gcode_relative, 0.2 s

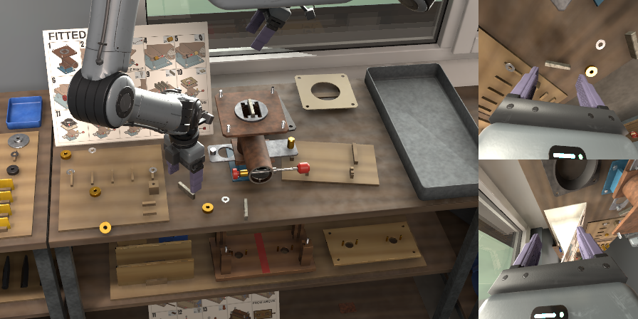R 412 -59 1027, 1 50 -86, -100 1 0, 70. L 77 169 863, 0 0 -100, -84 -55 0, 74. Base. Camera -1114 289 2075, 71 -15 -69, -17 -98 4

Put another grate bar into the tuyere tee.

T2 G91 G1 X1.0 Y0.0 Z-13.1 A-0.5 B0.1 C0.0 S74.0
